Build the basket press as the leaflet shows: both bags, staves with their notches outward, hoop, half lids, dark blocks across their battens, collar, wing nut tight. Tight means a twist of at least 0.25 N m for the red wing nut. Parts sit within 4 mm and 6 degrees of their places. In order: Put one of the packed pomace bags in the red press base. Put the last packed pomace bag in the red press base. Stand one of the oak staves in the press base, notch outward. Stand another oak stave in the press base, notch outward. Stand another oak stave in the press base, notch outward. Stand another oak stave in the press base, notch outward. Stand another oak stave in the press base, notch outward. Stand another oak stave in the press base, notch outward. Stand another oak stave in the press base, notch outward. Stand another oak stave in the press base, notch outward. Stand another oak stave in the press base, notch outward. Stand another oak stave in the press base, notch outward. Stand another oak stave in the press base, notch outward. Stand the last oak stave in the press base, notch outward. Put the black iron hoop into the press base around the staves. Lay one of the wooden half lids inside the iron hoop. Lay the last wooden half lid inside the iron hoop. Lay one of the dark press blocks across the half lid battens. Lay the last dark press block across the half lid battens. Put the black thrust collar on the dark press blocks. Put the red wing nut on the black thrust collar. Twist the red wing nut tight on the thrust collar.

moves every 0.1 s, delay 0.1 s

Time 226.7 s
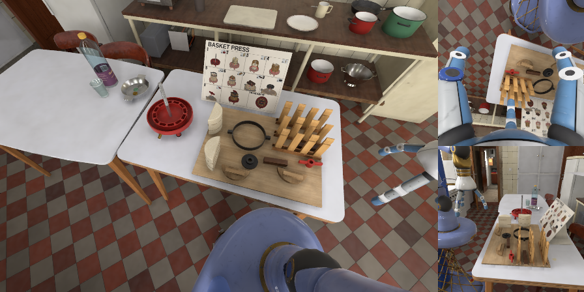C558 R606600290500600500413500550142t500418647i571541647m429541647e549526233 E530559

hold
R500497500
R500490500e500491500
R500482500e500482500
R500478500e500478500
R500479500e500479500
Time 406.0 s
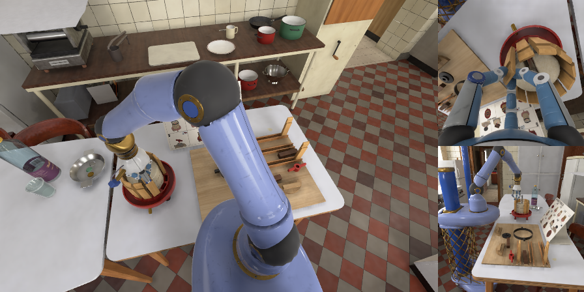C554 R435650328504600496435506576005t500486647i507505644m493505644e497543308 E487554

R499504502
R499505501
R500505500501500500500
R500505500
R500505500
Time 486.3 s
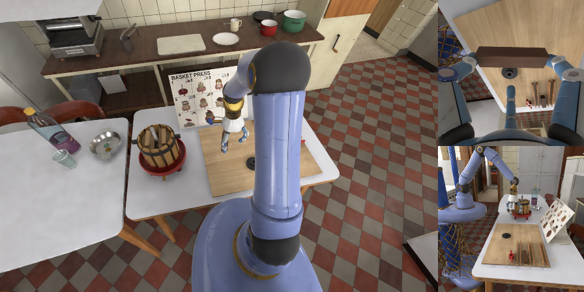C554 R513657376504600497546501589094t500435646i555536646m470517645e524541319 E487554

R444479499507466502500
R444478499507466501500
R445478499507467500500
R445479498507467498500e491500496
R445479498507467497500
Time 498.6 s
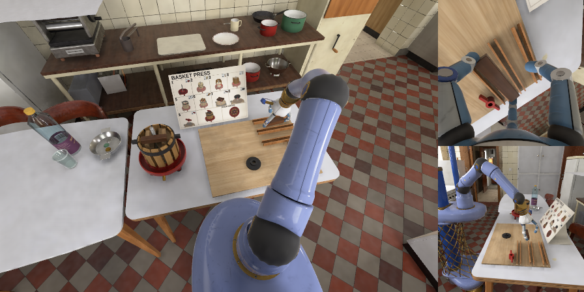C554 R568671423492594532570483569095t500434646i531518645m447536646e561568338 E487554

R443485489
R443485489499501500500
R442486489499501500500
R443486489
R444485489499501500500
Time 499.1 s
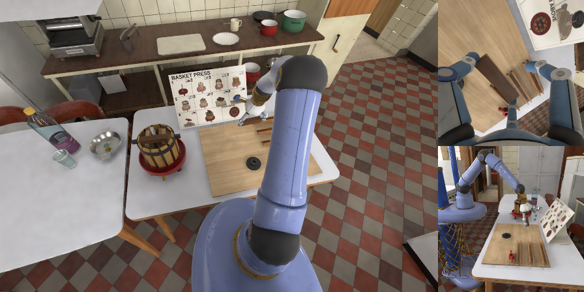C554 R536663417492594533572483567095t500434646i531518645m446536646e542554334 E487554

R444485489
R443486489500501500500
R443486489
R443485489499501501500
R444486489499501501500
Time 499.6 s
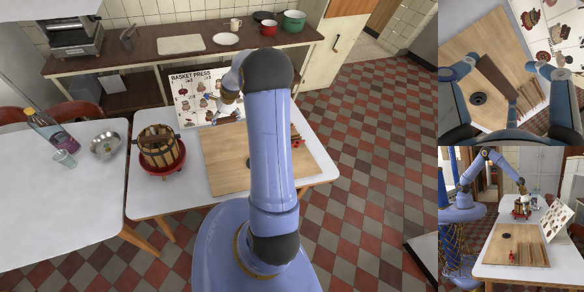C554 R504654411493594533573483566095t500434646i531518645m446535646e522548327 E487554

R444485490500501500500
R443485489500501500500
R443486489500501500500
R444487489500501500500e475503491
R443486489500501500500e476505492
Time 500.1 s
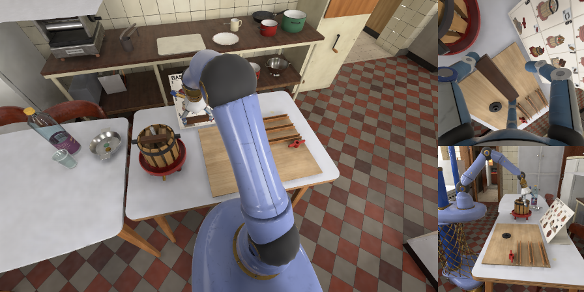C554 R473647405494594532575483564095t500434646i531518645m446535646e505547320 E487554

R443486489500501500500e474507493
R443487489500501500500e473510494
R444487489e474513495
R447488489501501501500e475515496
R454491489e478514497
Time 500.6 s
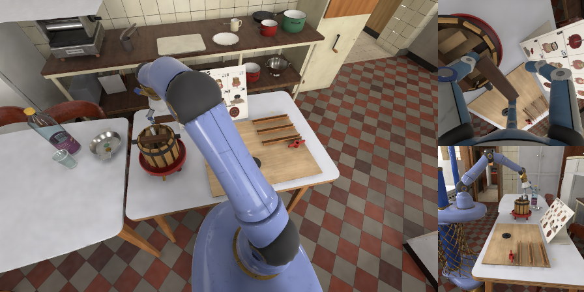C554 R441639399494594532576483562095t500434646i531518645m446535646e490552317 E487554

R470500487
R486508486500500500500
R496510491
R499510497
R500507500
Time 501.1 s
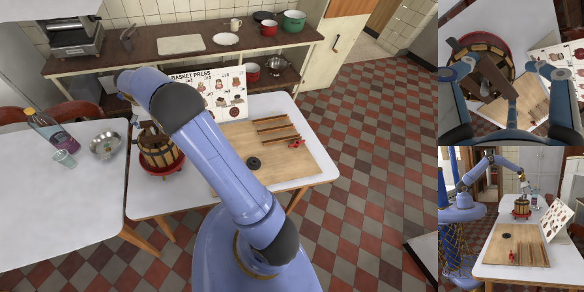C554 R430641393495594533577483561095t500434646i531518645m446535646e483556314 E487554

R500503500
hold
R500500500
R500500500
Rt501518501m515475499
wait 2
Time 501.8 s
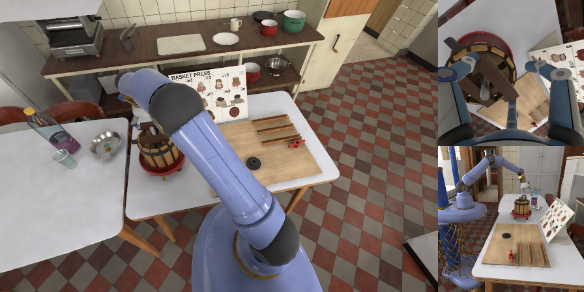C554 R430643393495594533577483562095t500434646i531518645m445535646e483557314 E487554

R500502497499501500500
R499505495498501499500
R499505496498501499500
R499505497498500499500
R500506498498500499500
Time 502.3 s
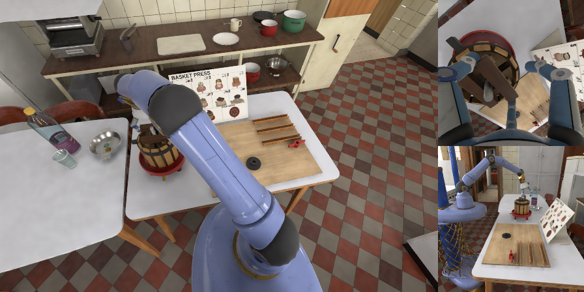C554 R429644392496595531578484561096t500434646i531518645m444535646e482558314 E487554

R500506498
R500505499
R500505499
R500505500
R501505500
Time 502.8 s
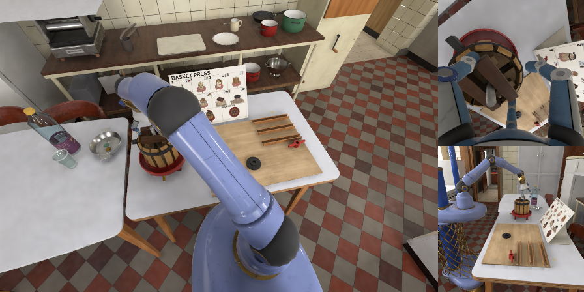C554 R429648391497596529577484561096t500434646i531518645m444535646e481559315 E487554

hold
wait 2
Rt501509501m510490501
Rt500501500m500500501
Rt500499500i501501500m499500500
Rt500498500i502501500m499499500
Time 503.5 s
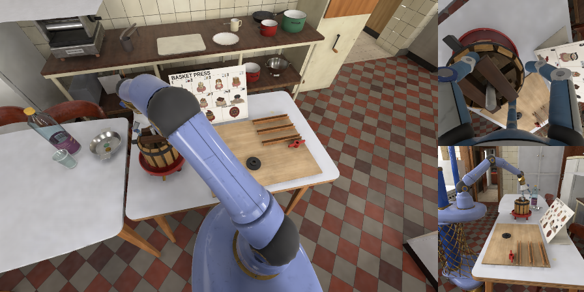C554 R429649391497596529577484561097t500433646i531518645m443537646e481559315 E487554

Rt500498500i503502500m499499500
Rt500497500i503502500m498500500
Rt500494500i512507501m493502500
Rt500492500i521512501m489504500
R500500500t500493500i527515501m489505500
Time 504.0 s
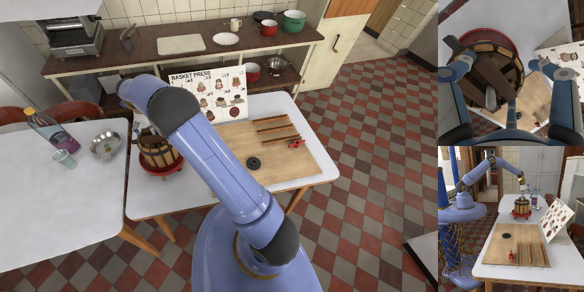C554 R429649391497596529577484561111t500427646i539523646m438538646e481559315 E487554

Rt500497500i521511500m495502500
Rt500502501m500499501
Rt500504501m503498501
Ri501501500m504497501
Rm504497500
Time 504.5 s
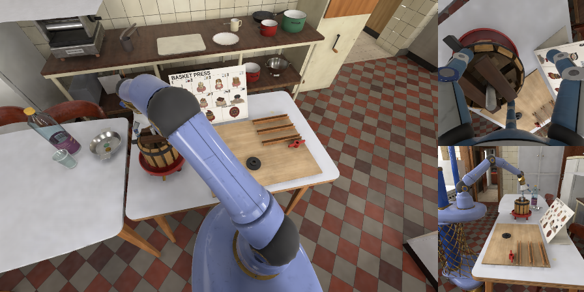C554 R429649391497596529577484561136t500424647i563536647m431540647e481559315 E487554

Rt500503500m504498500
hold
R500500500m501499500
Rt500502500
hold
R500492500
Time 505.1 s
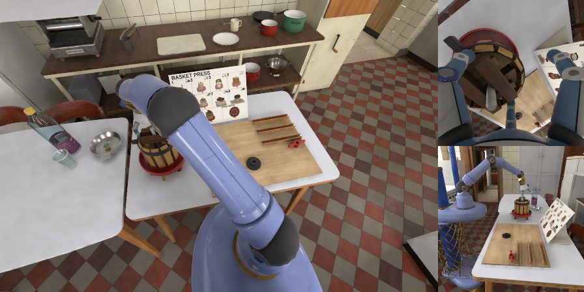C554 R429649391497596529577484561131t500427646i564537647m436537647e481559315 E487554

R501478500
R507468499499501500500t500499500i495497500m505498500
R517463498498501500500i490495500m509495500
R530468496498501500500i490494500m510495500
R545477493497502500500i490494500m510494500
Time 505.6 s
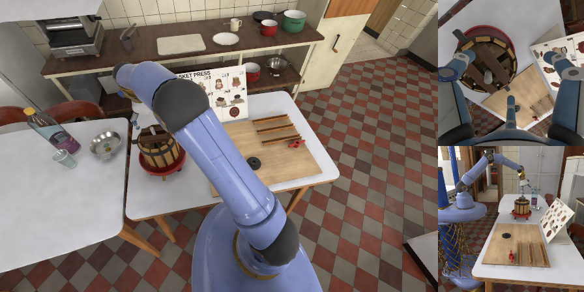C554 R434635390496596528578485561121t500427646i557533647m442533647e485554313 E487554

R554491492495503500500i490494500m510494500
R556507492495503500500i490494500m510494500
R554520492495503499500i490494500m510494500
R552527492495503499500i490494500m510494500
R553530492496502499500i490494500m510494500
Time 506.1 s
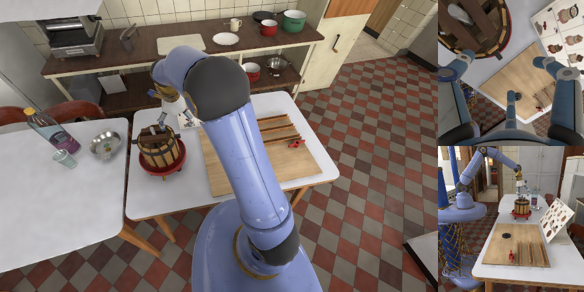C554 R463637385497598521581490558098t500426646i542524647m457525647e500542309 E487554

R552531492496502500500i490494500m510494500
R551530492496503500500t500502501i494497500m507496500
R551530492496503499500t500516501i495498499m505497499
R552531492496502499500t500512500i498499500m502499500
R551531492496502500500t500514499i497498500m504498500
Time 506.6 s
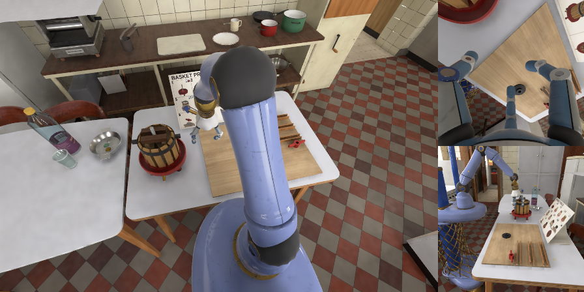C554 R492655381498599514584494555075t500435647i531518646m468518646e510540312 E487554

R551531492496503500500t500512499
R550530492496503499500t500515500
R551531492496502499500t500513500
R551531492496502499500t500512500
R551530493496503500500t500512500
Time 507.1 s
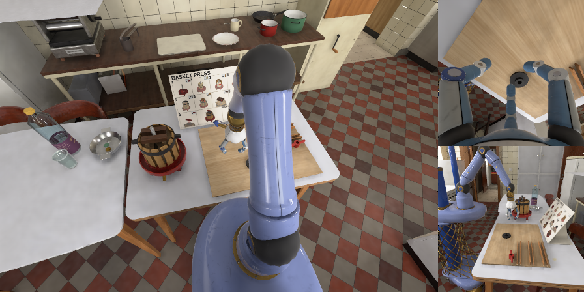C554 R521672376499600506586498551057t500456647i529517647m472516647e520544322 E487554

R550530493497503500500t500502500i496498499m504498499
R545527493497502499500t500506499i489494497m510494497
R536521494497501499500t500504500i500500501m499500500
R524516496t500505499i498499499m502499499
R510512498500501500500t500502500i506503501m494503501
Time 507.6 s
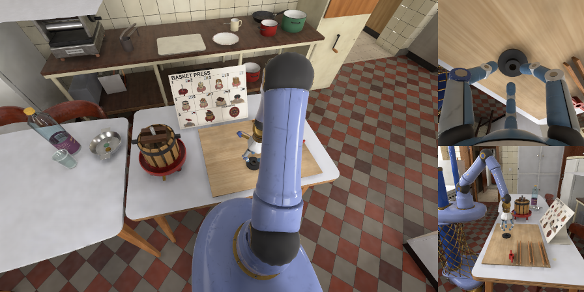C554 R544687372500600500588500548043t500466646i524514646m476514646e534553333 E487554

R502509499
R500505500t500500501m496502501
R500502500
hold
R499500500
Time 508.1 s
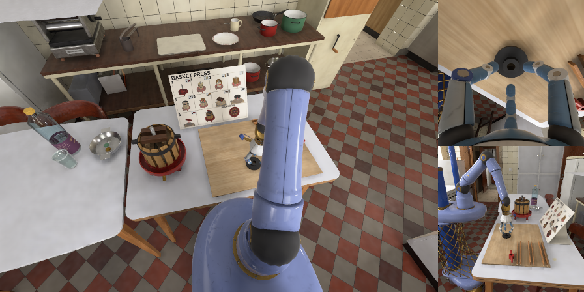C554 R546690372499600500588500547049t500467647i528516646m472516646e537556336 E487554

hold
R500500500
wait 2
R500507500
R499514500500500499500
R499516500
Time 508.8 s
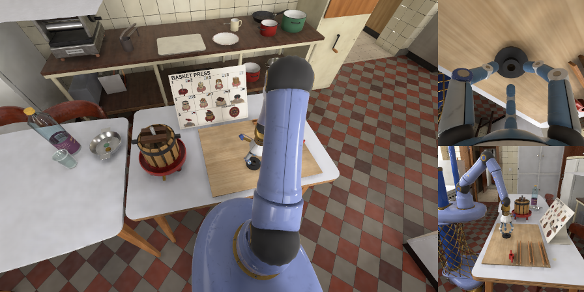C554 R546692372500600500588500547049t500467647i528516646m472516646e537557337 E487554

R499515500
R500509500
hold
Rt500505500i497498500m504498500
hold
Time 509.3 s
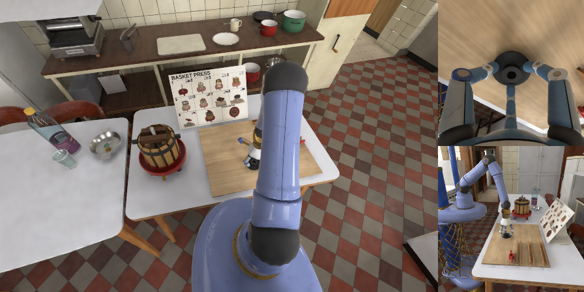C554 R545698372500600500588500547049t500467647i528516646m472516646e537561340 E487554

Rt500505500i496498500
Rt500505500i496498501m504498501
Rt500505500
Rt500505500i496498500m504498500
Rt500505500i495498500m505498500
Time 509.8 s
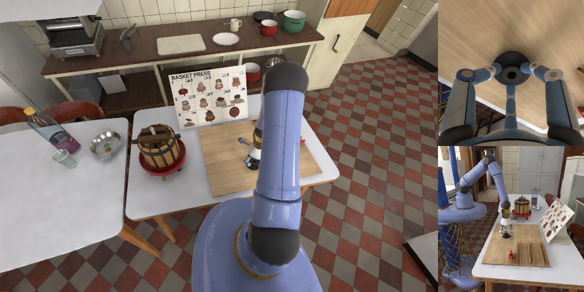C554 R545697372500600500588500547038t500474647i524513647m476513647e537561340 E487554

Rt500505500i495498500m505498500
Rt500503500i499500500m505498500
Rt500503498i496497498m504498498
Rt500509496i489493495m511494495
Rt500514494i482489491m517490491
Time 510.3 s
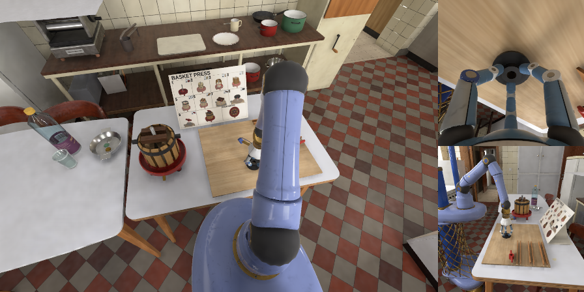C554 R545697372500600500588500547031t500477647i521512647m480511647e537561340 E487554

Rt500516493i480489490m519489490
Ri481489490
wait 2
R500486500
R498471500
R486460500
R473455502e481471474
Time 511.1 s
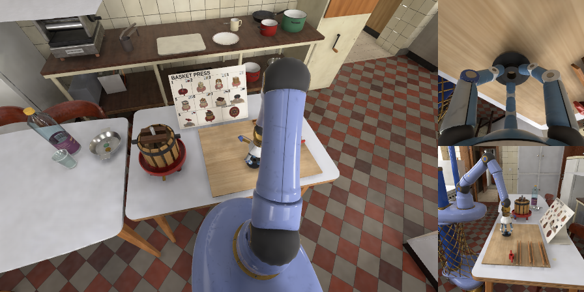C554 R545691372500600500588500547028t500478646i520512646m481510646e535557336 E487554

R459458503
R450464504499499500500
R446469504
R446470504
R445470503
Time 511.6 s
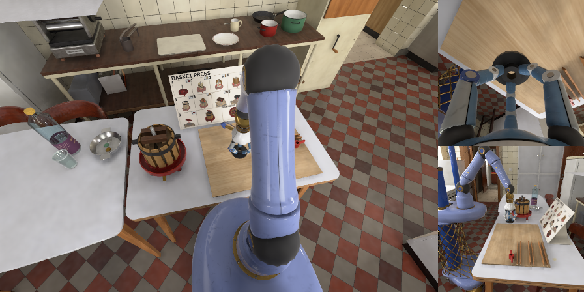C554 R522671374501600500588500548028t500479646i520512646m481510646e522545323 E487554

R445471503
R446471504500499500500
R445470505
R445471504
R445471503
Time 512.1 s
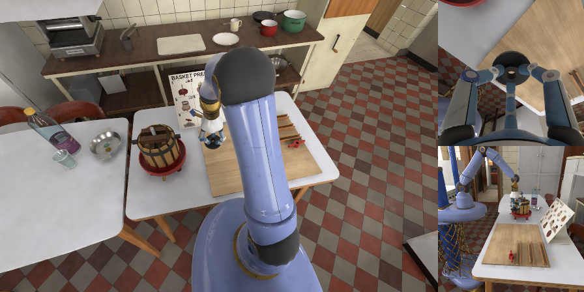C554 R492654376501600500587499549028t500479646i520512646m481510646e509542315 E487554

R446471504
R446472504500499501500
R445472503
R445473503i482488490m518491490
R444477504
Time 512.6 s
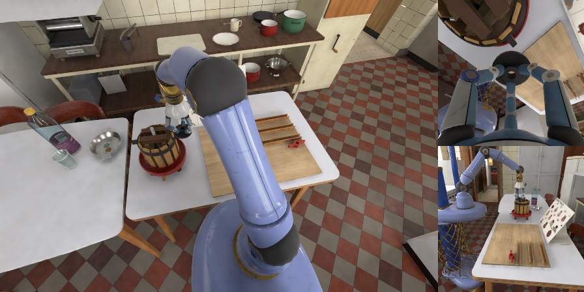C554 R461638377501600500587500549028t500479646i520512646m481510646e499545313 E487554

R445481504
R452488504
R463495503
R480502501
R494506500
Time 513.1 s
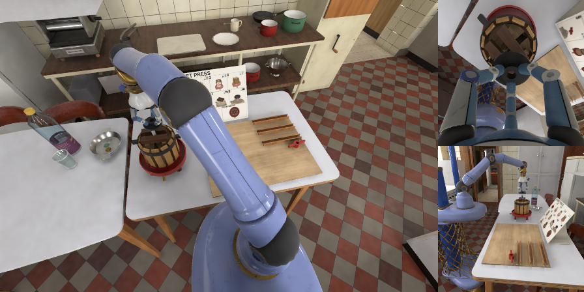C554 R434630379501600499587499550028t500478646i521511646m482511646e485558318 E487554

R501505500
R501503500
hold
R500499500500499500500
hold
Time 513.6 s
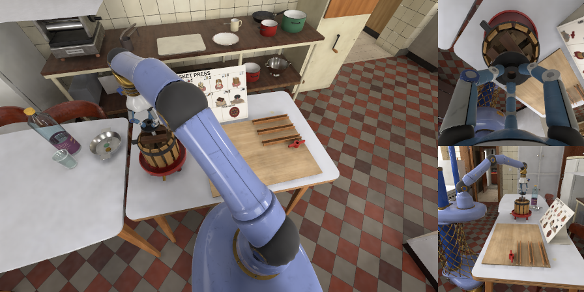C554 R432633379501600500587500550028t500478646i521511646m482511646e484559319 E487554

hold
R501500499
R501502498
R501504498501500501500
R501504499
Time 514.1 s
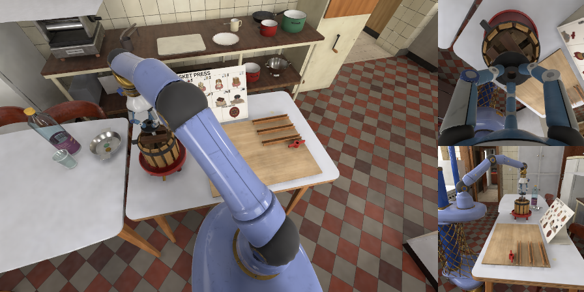C554 R432634379501600500586500550028t500478646i521511646m482511646e484559319 E487554

R501504500
R500504500
R500504500i480489490m517490491
R500504499
R500504499
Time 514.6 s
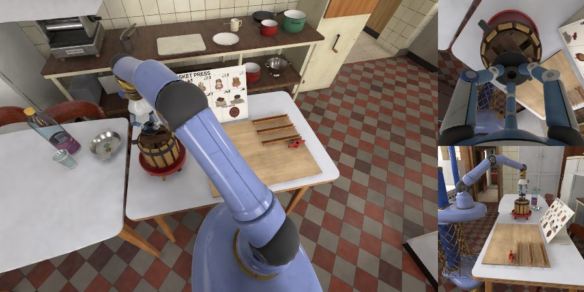C554 R432637379500600500586500550028t500478646i521511646m482511646e484559318 E487554

R500504500
R501504500
R501504500
R500503500
R500504500
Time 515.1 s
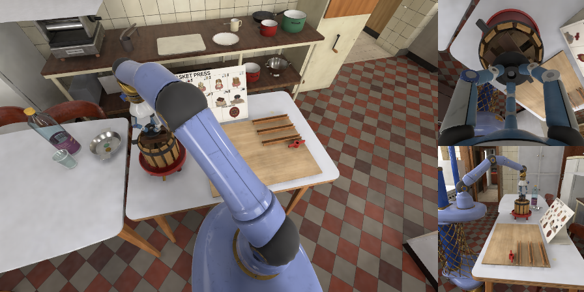C554 R432640379500600500586500550028t500478646i521512646m482511646e484559319 E487554

R500504499
R500504499
R500504500
R501504500
R501504500
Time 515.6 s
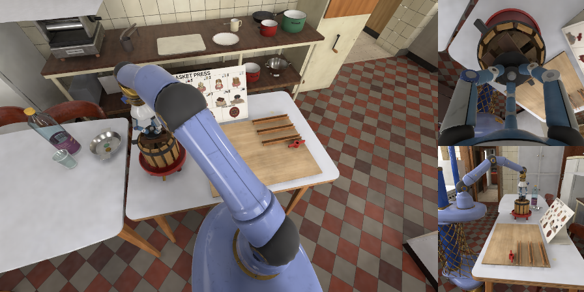C554 R432643379500600500586500550028t500478646i521512646m482511646e483560319 E487554

R500504500
R500504500
R500499500
hold
R500499500
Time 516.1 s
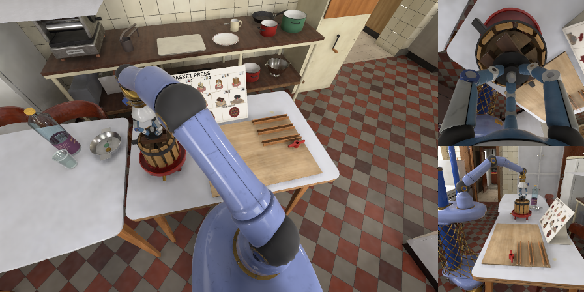C554 R432644379500600501586500550028t500479646i520512646m481511646e483560319 E487554

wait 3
R500500499t501512495i483490492m515492493
Rt500505498i493496497m506496497
Rt500499500i500500501m499500500
Rt500499500i501501500
Rt500498500i501501500m499501500
Rt500498500i502501500m498501500
Rt500496500i504502500m496502500
Rt500495500i505503500m494503500
